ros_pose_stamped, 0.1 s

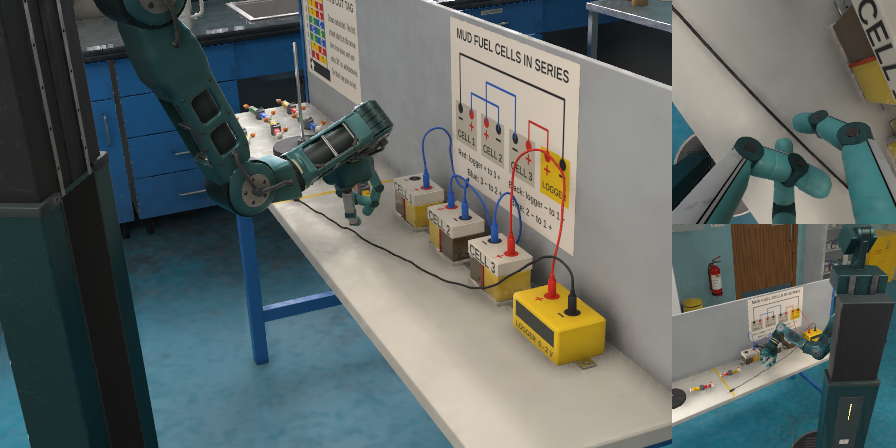R 281 396 53, 4 33 -94, 88 -46 -12, 27, tips 0 29 106, 16 9 152, -15 9 152. Base. Camera 603 -1206 743, -20 89 -40, 98 19 -7
pose: {position: {x: 0.2809, y: 0.3957, z: 0.0528}, orientation: {x: -0.850, y: -0.501, z: -0.103, w: 0.131}}
gripper: {position: 0.0268}
thumb: {thumb_x: 0.0000, thumb_y: 0.0293, thumb_z: 0.1062}
index: {index_x: 0.0158, index_y: 0.0091, index_z: 0.1525}
middle: {middle_x: -0.0153, middle_y: 0.0088, middle_z: 0.1524}
base: {forward: 0.0000, left: 0.0000, turn_left: 0.000}

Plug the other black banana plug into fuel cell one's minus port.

pose: {position: {x: 0.2369, y: 0.4449, z: 0.0592}, orientation: {x: -0.875, y: -0.448, z: -0.043, w: 0.178}}
gripper: {position: 0.0265}
thumb: {thumb_x: 0.0000, thumb_y: 0.0291, thumb_z: 0.1060}
index: {index_x: 0.0158, index_y: 0.0089, index_z: 0.1520}
middle: {middle_x: -0.0156, middle_y: 0.0091, middle_z: 0.1519}
